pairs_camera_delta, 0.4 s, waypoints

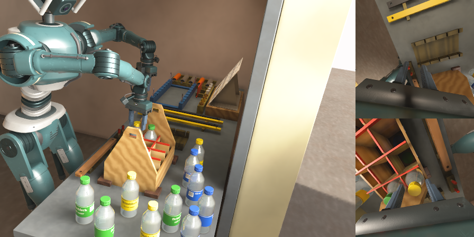R -180 30 1437, -12 91 39, -87 -29 41, 56. L -168 -158 1655, -12 91 40, 71 36 -60, 32. Base. Camera 1539, 12 -91 -40

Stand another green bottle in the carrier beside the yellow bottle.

R: position x=+2 y=-43 z=-30 rotation rx=-0.1 ry=+0.0 rz=-0.1 | L: position x=+0 y=+0 z=+0 | base forward=+0 left=+0 turn_left=+0.0
